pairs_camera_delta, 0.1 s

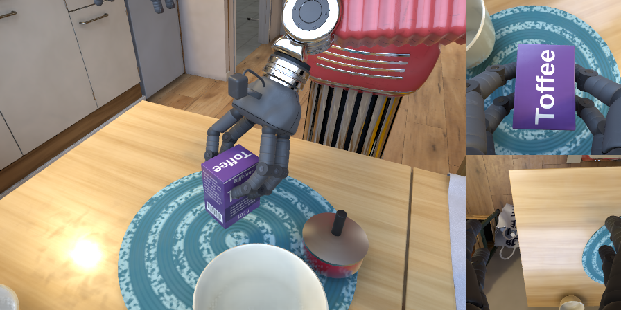R -197 -306 636, 1 79 62, 90 26 -35, 126, tips 18 -74 147, 18 74 147, -18 74 147, -18 -74 147. L -1 35 464, -43 88 20, -66 -46 59, 44, tips 18 31 146, 18 -29 146, -18 -29 146, -18 31 146. Camera 430, -1 -79 -62

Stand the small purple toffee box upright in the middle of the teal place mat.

R: position x=+0 y=+0 z=+0 | L: position x=+6 y=+22 z=-6 rotation rx=-0.5 ry=-1.6 rz=-1.5 grip=-15 thumb thumb_x=+0 thumb_y=-13 thumb_z=-4 index index_x=+0 index_y=+21 index_z=-6 middle middle_x=+0 middle_y=+21 middle_z=-6 ring ring_x=+0 ring_y=-21 ring_z=-6
